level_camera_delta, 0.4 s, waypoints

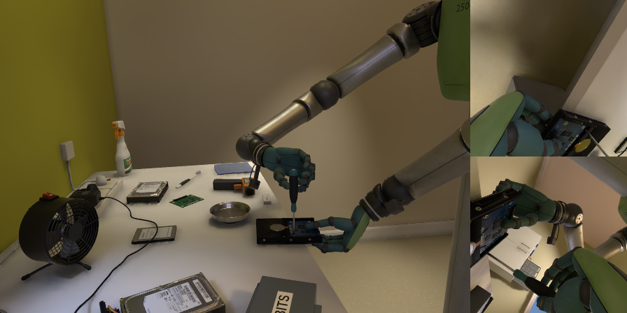R 121 237 678, -6 14 -99, 100 6 -6, 13, tips 14 31 126, 21 59 125, 4 58 124, -12 66 122, -27 70 109. L 166 369 704, -96 6 29, -1 -98 18, 10, tips 16 -30 126, 22 -57 124, 5 -54 121, -12 -53 120, -28 -62 109. Camera 373, -1 24 97, 100 4 0

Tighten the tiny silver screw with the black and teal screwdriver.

R502504501501524500487t502528490i499487495m501488494r500500501l500500500 L500502500500500500490t499478494i499509497m500505497r500500500l500499500
